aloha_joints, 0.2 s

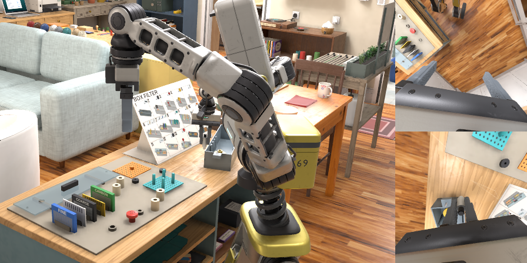R joints 69 139 -93 120 -84 67 -99, 98 -543 137, 1 0 -100, 98 -19 1, 17. L joints 154 36 -123 77 -44 111 -145, 392 243 512, 0 0 -100, 0 100 0, 110. Torso joints 446. Base. Camera 382 1289 878, -13 -93 -35, -99 12 5
[2.693, 0.623, -2.143, 1.346, -0.772, 1.945, -2.529, 1.00, 1.202, 2.424, -1.626, 2.100, -1.473, 1.166, -1.733, 0.15, 0.446, 0.000, 0.000, 0.000]

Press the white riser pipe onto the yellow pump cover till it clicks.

[2.693, 0.622, -2.143, 1.344, -0.772, 1.945, -2.529, 1.00, 1.226, 2.486, -1.665, 1.976, -1.431, 1.181, -1.932, 0.00, 0.446, 0.000, 0.000, 0.000]
